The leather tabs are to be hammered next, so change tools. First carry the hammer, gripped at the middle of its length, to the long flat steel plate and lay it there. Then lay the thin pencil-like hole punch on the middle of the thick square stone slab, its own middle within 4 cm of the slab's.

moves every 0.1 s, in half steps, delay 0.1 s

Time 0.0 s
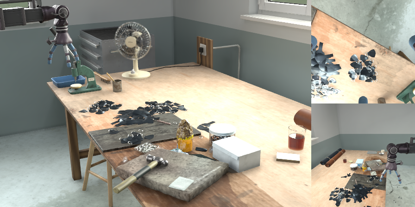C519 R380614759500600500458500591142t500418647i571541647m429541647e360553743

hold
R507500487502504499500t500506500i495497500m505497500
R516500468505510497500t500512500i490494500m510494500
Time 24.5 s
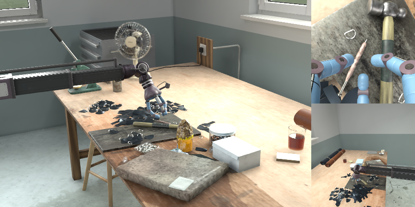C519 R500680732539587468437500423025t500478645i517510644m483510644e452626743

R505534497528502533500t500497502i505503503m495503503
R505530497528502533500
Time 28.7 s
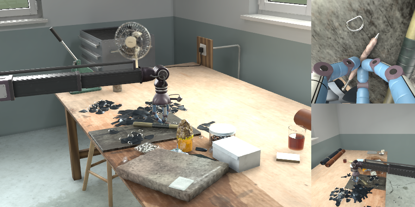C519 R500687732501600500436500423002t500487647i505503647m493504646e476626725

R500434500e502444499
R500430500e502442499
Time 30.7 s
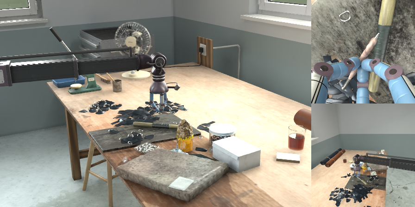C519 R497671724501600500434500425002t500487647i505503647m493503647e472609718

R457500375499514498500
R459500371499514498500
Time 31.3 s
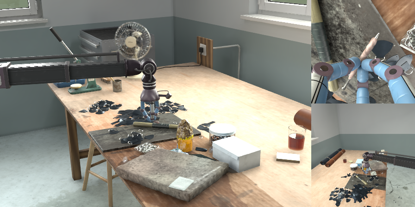C519 R487671692502600500425502434002t500487647i505503647m493503647e461609689

R489500364499516498500
R497500364499516498500
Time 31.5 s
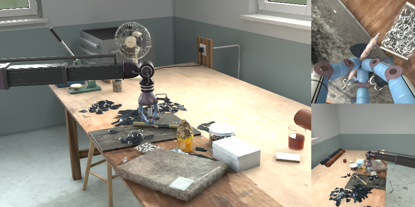C519 R485671681503600500422502438002t500487647i505503647m493503647e459609679

R505500364499516498500
R511500365499514498500
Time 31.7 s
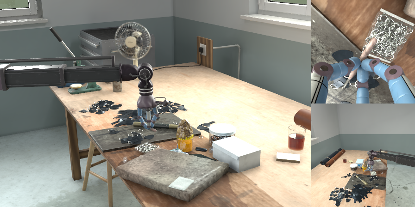C519 R485671669503600500419502441002t500487647i505503647m493503647e458609669

R518500366499514498500
R524500367499514498500
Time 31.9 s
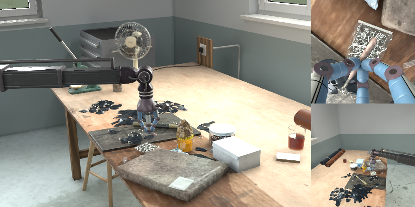C519 R486671658504600499416503445002t500487647i505503647m493503647e459609659

R531500368499516498500
R536500369499516498500
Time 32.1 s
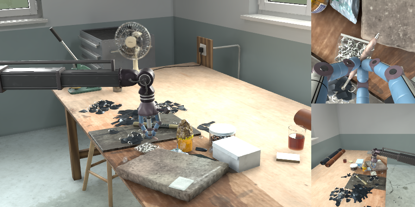C519 R487671646504600499414503449002t500487647i505503647m493503647e460609649

R544500371499516498500
R548500374499514498500
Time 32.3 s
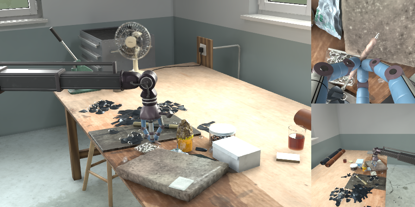C519 R490671635505600499412503453002t500487647i505503647m493503647e463609639

R551500379499514498500
R553500387499512498500
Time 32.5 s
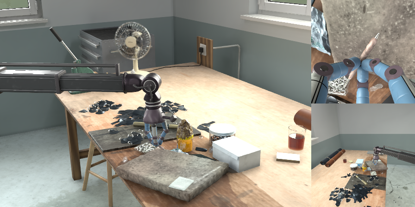C519 R494671624505600499410504457002t500487647i505503647m493503647e467609629

R550500402499512498500
R545500417500510500500
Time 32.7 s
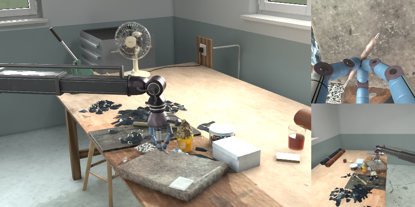C519 R499671614505600498408504460002t500487647i505503647m493503647e471609620

R536500438500508500500
R526500453
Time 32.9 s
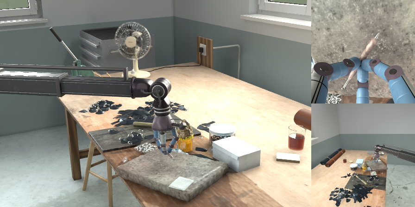C519 R503671606505600498407504463002t500487647i505503647m493503647e476609613

R515500473499502498500
hold
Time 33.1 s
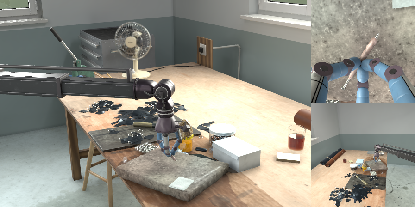C519 R506671601505600498406504465002t500487647i505503647m493503647e479609609

hold
hold
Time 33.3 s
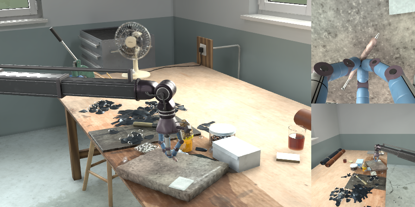C519 R507671600506600498406505465002t500487647i505503647m493503647e479609608

R500502500
R500512500e501512497
R500528500e501528497
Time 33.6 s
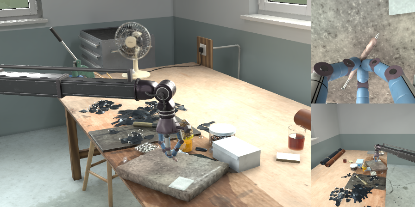C519 R507671600506600498406505465002t500487647i505503647m493503647e479609608

R500544500e501544497
R500550500e502550499
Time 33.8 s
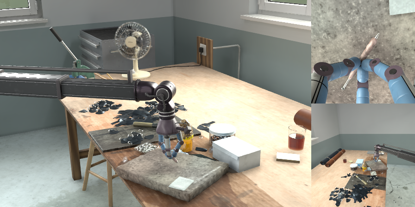C519 R507672600506600498406505465002t500487647i505503647m493503647e479611608

R500542500e502542499
R500526500e502526499
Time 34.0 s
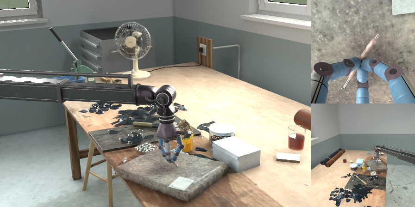C519 R507677600506600498406505465002t500487647i505503647m493503647e479615608

hold
hold
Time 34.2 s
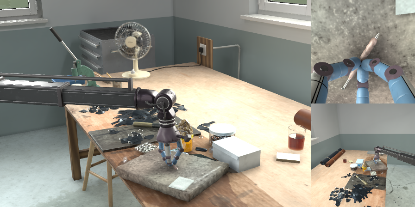C519 R507680600506600498406505465002t500487647i505503647m493503647e479618608

hold
hold
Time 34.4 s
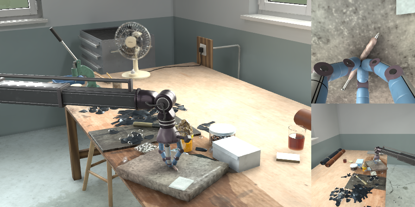C519 R507680600506600498406505465002t500487647i505503647m493503647e479619608

Rt500502498i497498497m503499497
Rt500495499i507504499m494504499
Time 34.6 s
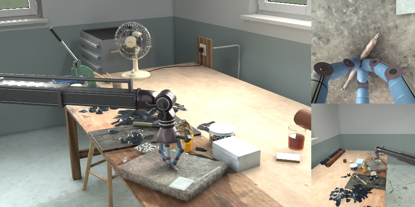C519 R507680600506600498406505465002t500487647i505503647m493503647e479619608

Rt500491500i514508500m488508500
Rt500491501i514508501m488507501
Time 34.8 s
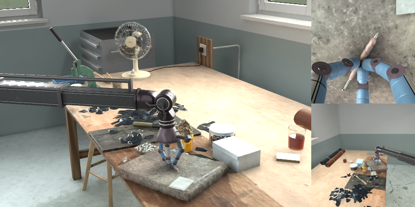C519 R507680600506600498406505465007t500484646i507504646m491505645e479619608

Ri510506501
hold
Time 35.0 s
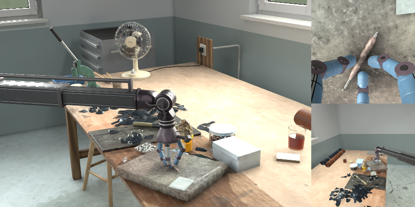C519 R507680600506600498406505465025t500478646i517510647m483510646e479619608

hold
hold
hold
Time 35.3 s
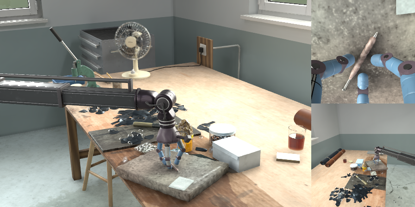C519 R507680600506600498406505465030t500477647i520511647m480511647e479619608

R501496502
R501486502e502486499
R500470500e502470499
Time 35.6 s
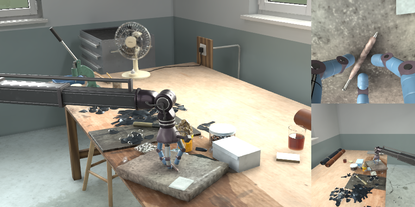C519 R507680600506600498406505465030t500477647i520512647m480511647e479619608

R500452500e501456497
R500436500e499446498
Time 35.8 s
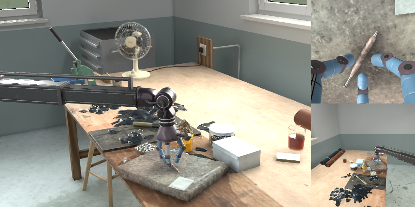C519 R507677600506600498406505465030t500477647i520512647m480511647e479617608

R500432500e499444498
R500430500e499444498
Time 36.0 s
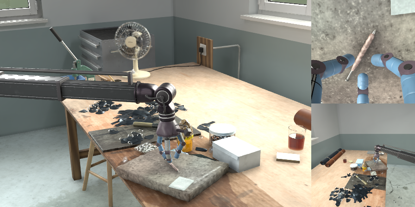C519 R507672600506600498406505465030t500477647i520512647m480511647e479612608

R500432500e499444498
R500432500e501444497
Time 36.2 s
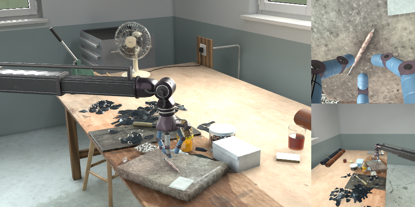C519 R507667600506600498406505465030t500477647i520512647m480511647e479607608

R500430500e501444497
R500430500e499444498
